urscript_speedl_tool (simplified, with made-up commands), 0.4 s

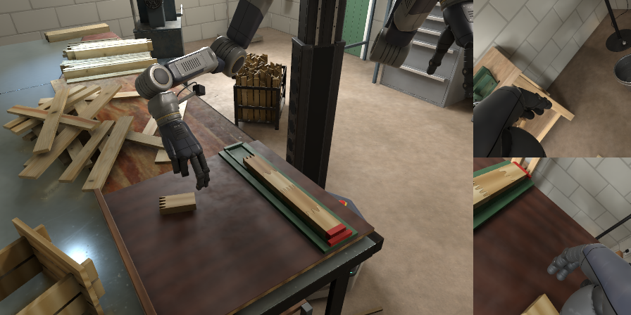R -123 506 677, 1 100 0, 57 0 -82, 72, tips 15 3 124, 24 90 125, 6 90 125, -10 40 66, -21 39 60. L 417 274 660, 0 100 0, -19 0 98, 96, tips 15 12 123, 21 -106 124, 4 -106 125, -13 -107 122, -28 -104 102. Base. Camera 599, -2 56 83, 100 3 0

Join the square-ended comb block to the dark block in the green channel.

right: speedl(in_tool([-0.109, 0.000, 0.043, 0.00, -0.01, 0.86]), a=5)
right: rq_move(64)
right: set_thumb([0.000, 0.000, 0.000])
right: set_index([0.000, 0.000, 0.000])
right: set_middle([0.000, 0.000, 0.000])
right: set_ring([0.000, 0.000, 0.000])
right: set_little([0.000, 0.000, 0.000])
left: speedl(in_tool([0.000, 0.000, 0.000, 0.00, 0.00, 0.00]), a=5)
left: rq_move(0)
left: set_thumb([0.000, 0.000, 0.000])
left: set_index([0.000, 0.000, 0.000])
left: set_middle([0.000, 0.000, 0.000])
left: set_ring([0.000, 0.000, 0.000])
left: set_little([0.000, 0.000, 0.000])
set_base([0.000, 0.000, 0.000])
